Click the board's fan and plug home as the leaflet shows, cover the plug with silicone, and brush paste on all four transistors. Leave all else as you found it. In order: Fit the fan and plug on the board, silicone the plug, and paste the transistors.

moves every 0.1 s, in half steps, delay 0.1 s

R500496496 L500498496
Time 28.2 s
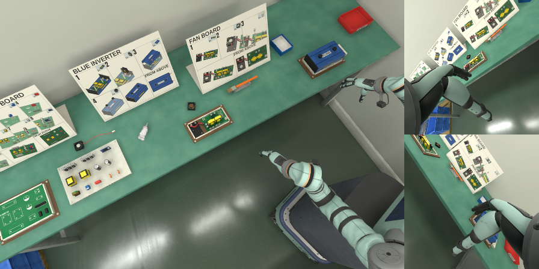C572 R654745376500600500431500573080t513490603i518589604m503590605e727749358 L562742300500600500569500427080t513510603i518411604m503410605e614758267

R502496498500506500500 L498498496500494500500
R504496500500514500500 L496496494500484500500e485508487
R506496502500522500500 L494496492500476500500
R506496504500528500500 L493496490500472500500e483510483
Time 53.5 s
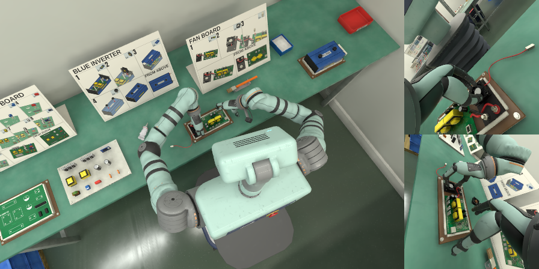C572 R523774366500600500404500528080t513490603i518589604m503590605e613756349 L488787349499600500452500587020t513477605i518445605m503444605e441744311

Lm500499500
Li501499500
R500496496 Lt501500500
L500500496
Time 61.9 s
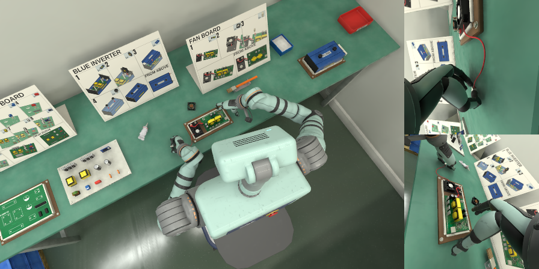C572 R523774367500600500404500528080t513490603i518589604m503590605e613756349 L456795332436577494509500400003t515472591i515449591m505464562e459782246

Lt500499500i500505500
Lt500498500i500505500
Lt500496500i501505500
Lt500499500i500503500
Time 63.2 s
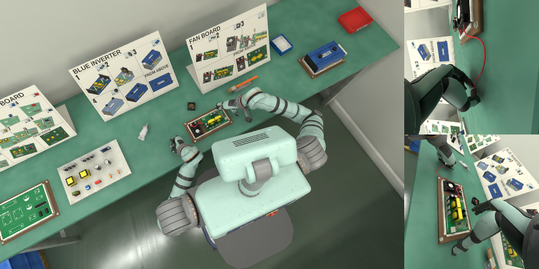C572 R523774367500600500404500528080t513490603i518589604m503590605e613756349 L456795331436577494509500400000t515470590i516455591m505464557e459782246

L500476498498504494500
L500454500495508488500t500495498i501505498m500500498e507502518
L504454506489512483500m500499498e506502532
L509464513487514479500i501505497e506500542
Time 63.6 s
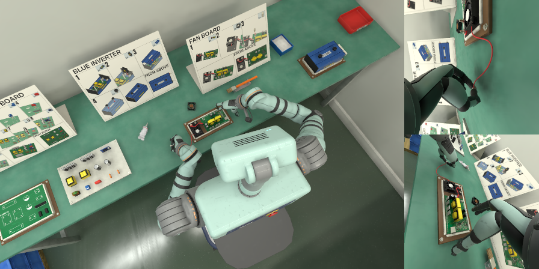C572 R523774367500600500404500528080t513490603i518589604m503590605e613756349 L456789332441580494505496400000t514470590i516455592m505464554e460782249

L517472517487516475500t501494497m500499499e507500548
L519476521488516473500i501506496e509498553
L519476523486516473500t501495498i501505497e513496557
L521476523486518473500t501496498e515492559
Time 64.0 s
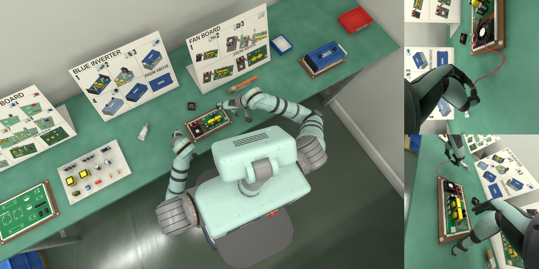C572 R523774367500600500404500528080t513490603i518589604m503590605e613756349 L460785335454588492493488401000t514470590i516455592m505462553e462782257

L521478523486518471500t501498499i501502499m500500501e517490559
L521478523486516471500m500500502e517488559
L521478523486516473500t501497499e515486559
L521478523486518473500i500504498e509484557
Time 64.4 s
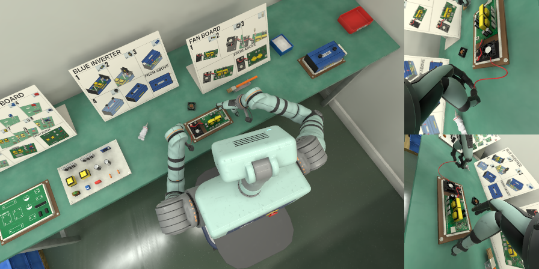C572 R523774367500600500404500528080t513490603i518589604m503590605e613756349 L465780341472595486476480405000t515470590i516455592m505462554e465780270

L521478523486518473500t500496498e497480554
L521480523488518473500e473478547
L521484521488518471500t501497498i501503498e454476539
L523488521486518471500t501497499e450476535
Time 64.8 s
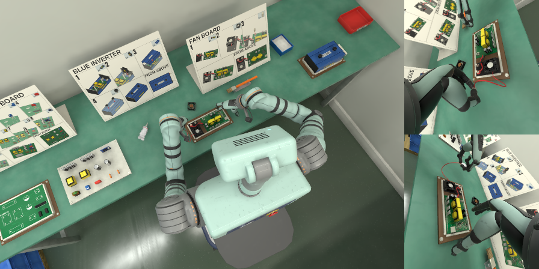C572 R523774367500600500404500528080t513490603i518589604m503590605e613756349 L470776346489597479459476412000t514470590i516455592m505462555e464776282

L523494521486516471500e458476530
L525500521486516471500t500496498i500504498e470478526
L527502522486518471500t500495498m500500499e480478527
L529504522488518471500i501505497e484478527
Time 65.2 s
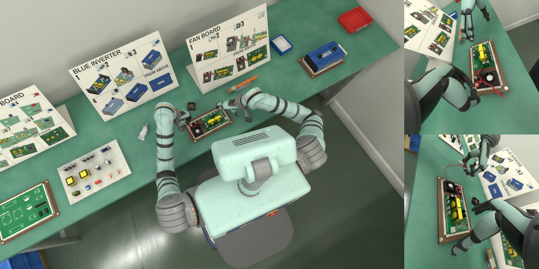C572 R523774367500600500404500528080t513490603i518589604m503590605e613756349 L477776352508594466441477423000t515470590i516455592m505462555e454769291

L527504522488516471500t501494497i501506497e488478527
L525504521488516471500m500500499e492476532
L527504524488518471500e494474534
L527506524488518473500e496470538
